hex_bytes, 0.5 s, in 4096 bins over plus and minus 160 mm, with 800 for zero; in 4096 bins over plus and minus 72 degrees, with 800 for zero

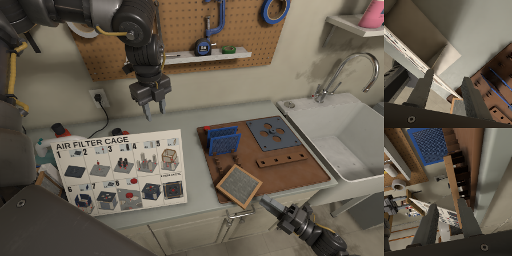R 265 653 262, -75 3 66, 2 100 -2, 31. L -119 387 442, -1 100 1, 74 0 67, 44. Base. Head 25 46. Camera 1589, 0 72 70, 100 0 0

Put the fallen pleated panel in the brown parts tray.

7FB86289C800800800B8F8008008008008008009A8800800800800800
